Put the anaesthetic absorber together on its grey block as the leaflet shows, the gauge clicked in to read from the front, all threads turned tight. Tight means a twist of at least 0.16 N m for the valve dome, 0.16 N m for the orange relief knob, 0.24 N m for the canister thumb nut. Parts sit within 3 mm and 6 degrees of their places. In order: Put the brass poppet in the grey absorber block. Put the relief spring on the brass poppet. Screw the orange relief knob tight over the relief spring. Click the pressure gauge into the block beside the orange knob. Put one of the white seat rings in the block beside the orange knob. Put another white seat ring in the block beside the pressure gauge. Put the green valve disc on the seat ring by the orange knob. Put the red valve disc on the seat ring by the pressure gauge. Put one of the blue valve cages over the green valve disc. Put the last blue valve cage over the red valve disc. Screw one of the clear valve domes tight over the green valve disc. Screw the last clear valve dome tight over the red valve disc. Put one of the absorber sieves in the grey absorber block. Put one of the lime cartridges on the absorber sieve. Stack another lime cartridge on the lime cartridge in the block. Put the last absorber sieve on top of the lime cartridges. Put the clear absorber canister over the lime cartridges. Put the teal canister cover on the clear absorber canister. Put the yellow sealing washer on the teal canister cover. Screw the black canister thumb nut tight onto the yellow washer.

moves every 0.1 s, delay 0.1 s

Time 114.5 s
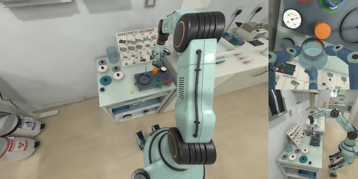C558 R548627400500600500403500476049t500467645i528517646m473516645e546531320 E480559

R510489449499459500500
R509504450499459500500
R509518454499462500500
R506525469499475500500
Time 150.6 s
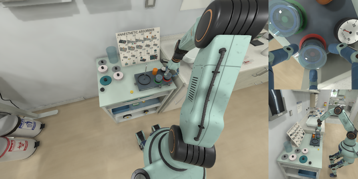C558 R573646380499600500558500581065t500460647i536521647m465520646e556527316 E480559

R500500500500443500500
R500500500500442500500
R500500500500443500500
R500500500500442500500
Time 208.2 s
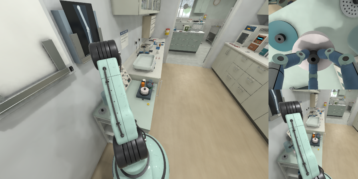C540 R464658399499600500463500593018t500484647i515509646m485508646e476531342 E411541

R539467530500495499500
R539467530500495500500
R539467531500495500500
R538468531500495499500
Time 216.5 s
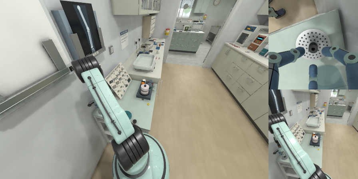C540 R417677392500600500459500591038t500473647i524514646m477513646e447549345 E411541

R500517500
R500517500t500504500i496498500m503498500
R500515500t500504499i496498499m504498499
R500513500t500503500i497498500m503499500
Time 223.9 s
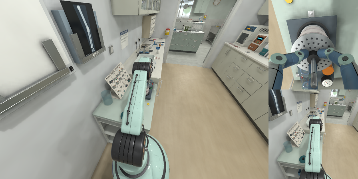C540 R530650451500600500437500577022t500481646i517509647m483509647e511564369 E411541

hold
Rt500498500
Rt500499500i501501500m499501500
R500498500t500495500i505503500m495503500
R500488500t500483500i515509500m485509500
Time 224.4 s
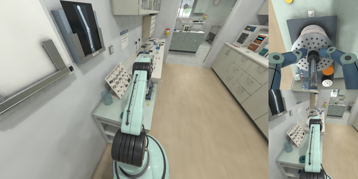C540 R530650451500600500437500577029t500478646i520511647m480510647e511564369 E411541

R500475500t500472500i524514500m476515500
R500463500t500465500i530518500m470518500
R500457500t500469500i529517500m471517500
R498450499500499500500t500480500i520511499
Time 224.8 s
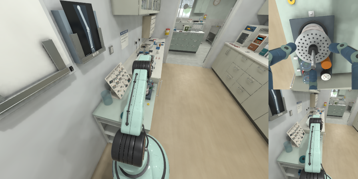C540 R530637451500600501437499577094t500443647i547527648m453527648e511560367 E411541

R493449497500498500500
R479461490502495501500i503502499m497502499
R465478483503491502500
R455493478503490502500
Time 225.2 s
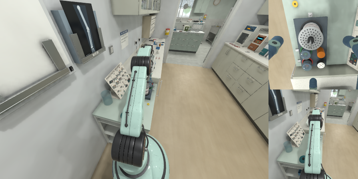C540 R524618447499600503432497574125t500429647i561535647m439535647e505547359 E411541

R450506476503490501500
R449512476504490501500
R449513475504491502500
R451513475503491502500
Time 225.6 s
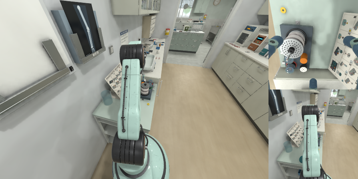C540 R502621437496600508422492562125t500429647i561535647m439535647e494533348 E411541

R450514475503491502500
R450514475504491501500
R450513475504491501500
R451513476503491501500
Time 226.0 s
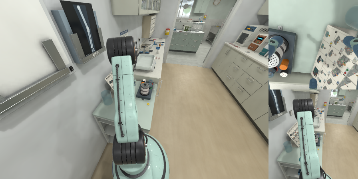C540 R480627426493599514414487550125t500429647i561535647m439535647e485526339 E411541

R451514476504491501500
R451514476504491501500
R450514475504491501500
R450514477504491501500
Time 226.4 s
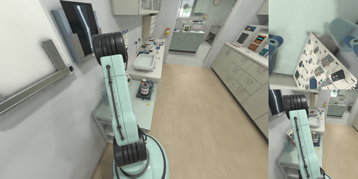C540 R457633415490598519408484537125t500429647i561535647m439535647e476524332 E411541

R450516481504491501500
R450519492504492500500
R452522505503493500500
R462524523502495501500
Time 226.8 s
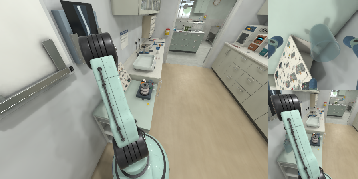C540 R435641410488596523404482524125t500429647i561535647m439535647e466528333 E411541

R475524536
R486524530
R494521517
R498512507
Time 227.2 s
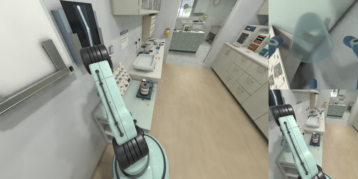C541 R425652421487596523404482521125t500429647i561535647m439535647e460539344 E411541

R500504502
hold
hold
R502506500
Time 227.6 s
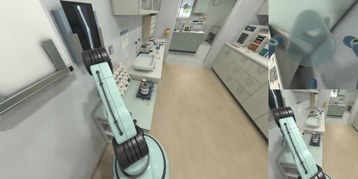C540 R425654422486596524404481521125t500429647i561535647m439535647e460540345 E411541

R503513499
R502516499
R501517499t500505500i496498500m504498500
R500515499
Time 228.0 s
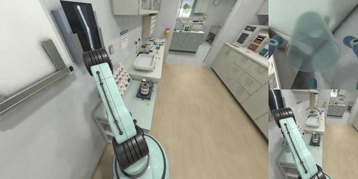C540 R425659422486596524404481521125t500429647i561535647m439535647e459542347 E411541

R500513499i496498500m504497500
R500508500t500502500i496497500m504498500
Ri497498500m503498500
Rt500502500
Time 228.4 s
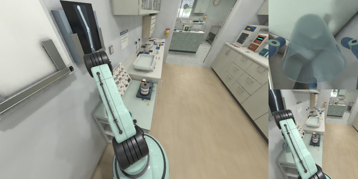C540 R425664422486596524404481521113t500435647i556532647m444532647e459544348 E411541

Rt500503500i496498500m505497500
Rt500503499i496498500
Rt500503500i496498500m505497500
Rt500503500i496497500m505497500
Rt500503500i496497500m501500500
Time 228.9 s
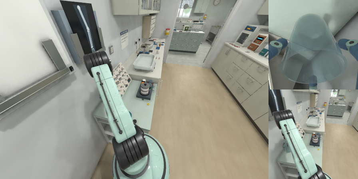C540 R425664422486596524404481521103t500439647i551529646m450529646e459544348 E411541

Rt500499500i498499500m502499500
Rt500506500i490495500m510494500
Rt500514500i481490499m519489499
Rt500519500i476486498m524486498
hold
Rm523487497
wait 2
R500488500
R501474498
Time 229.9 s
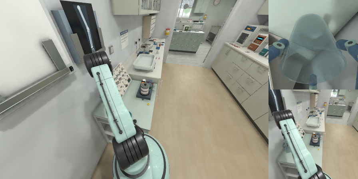C540 R426664422486596524404481521099t500440647i550528647m451527647e459543348 E411541

R503459490
R507453481
R520455480500502500500
R534462483499505500500
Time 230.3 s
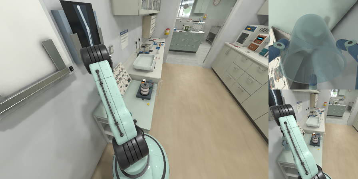C540 R428646416486596524404481521099t500440647i550528647m451527646e465530337 E411541

R545467493499507499500
R551471502499508499500
R553473507499509500500
R553473510499509500500
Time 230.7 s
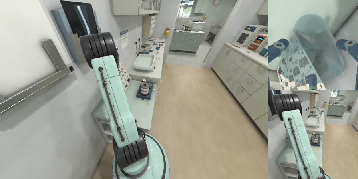C540 R448632414489596525407481531099t500440647i550528647m452527646e475522329 E411541

R553474510499508499500
R553474511499508499500
R552475513500509499500
R552475515500509499500
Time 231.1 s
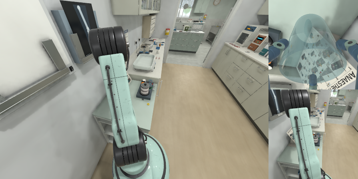C540 R472621419492597525412481543099t500440647i550528647m451527646e484519327 E411541

R552476518500508499500
R551478521500507500500
R549480525500507500500
R549480528500507499500
